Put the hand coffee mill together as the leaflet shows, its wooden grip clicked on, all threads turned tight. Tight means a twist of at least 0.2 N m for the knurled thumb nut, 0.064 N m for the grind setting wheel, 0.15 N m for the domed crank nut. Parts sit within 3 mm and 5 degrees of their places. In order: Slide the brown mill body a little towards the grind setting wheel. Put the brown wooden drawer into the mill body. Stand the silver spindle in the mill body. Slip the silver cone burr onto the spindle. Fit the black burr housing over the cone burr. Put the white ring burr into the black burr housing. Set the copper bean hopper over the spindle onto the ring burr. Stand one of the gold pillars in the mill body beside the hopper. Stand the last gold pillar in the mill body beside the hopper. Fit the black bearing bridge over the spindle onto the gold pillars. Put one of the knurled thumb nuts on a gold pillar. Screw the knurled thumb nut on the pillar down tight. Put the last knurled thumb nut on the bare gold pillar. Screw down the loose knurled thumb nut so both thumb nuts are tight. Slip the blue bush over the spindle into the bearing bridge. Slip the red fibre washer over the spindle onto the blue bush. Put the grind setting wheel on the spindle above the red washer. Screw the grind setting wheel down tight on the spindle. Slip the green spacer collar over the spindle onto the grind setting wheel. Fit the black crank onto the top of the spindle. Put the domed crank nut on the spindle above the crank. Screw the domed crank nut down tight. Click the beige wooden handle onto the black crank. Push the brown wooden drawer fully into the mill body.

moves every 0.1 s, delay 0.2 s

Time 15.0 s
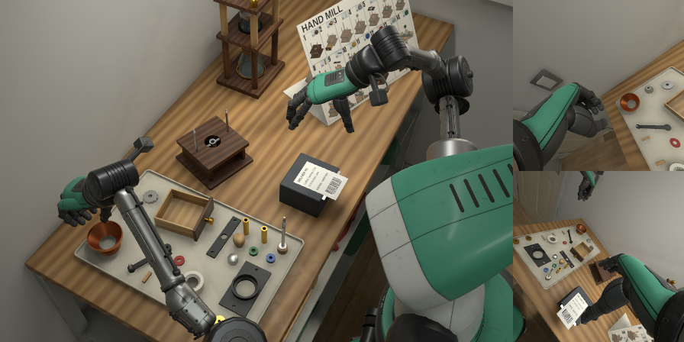C551 R525705440500600500400500507096t515488623i521606624m504606625r487607622l472604602e597710483 L414724393501600500590499456016t515468624i521438625m504438625r487437622l472435609e488706323

B501512524
B500505510
hold
hold
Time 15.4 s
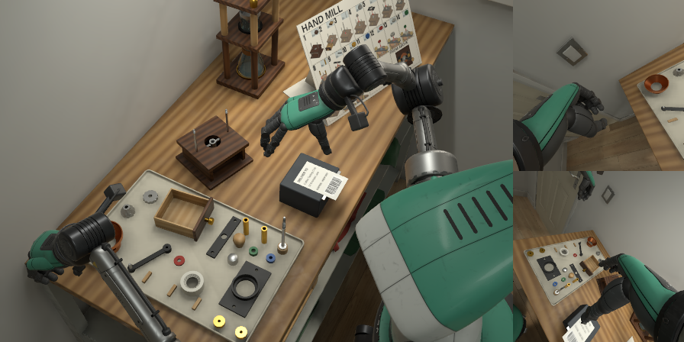C551 R516705429500600500400500499096t515488623i521606624m504606625r487607622l472604602e585710478 L410724374501600500593499463016t515468624i521438625m504438625r487437622l472435609e488706309

hold
hold
hold
hold
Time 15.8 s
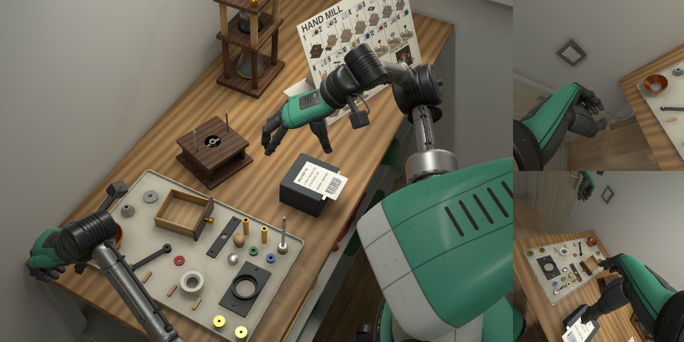C551 R517705430500600500400500499096t515488623i521606624m504606625r487607622l472604602e585710478 L410724375500600500593500463016t515468624i521438625m504438625r487437622l472435609e489706310

Ri501500500r500489501l500498501 L501499501
Ri502500500m501500500r500458494l502476507
Ri502500500m502500500r502437467l506446496
Rm502500500r503450448l507439468
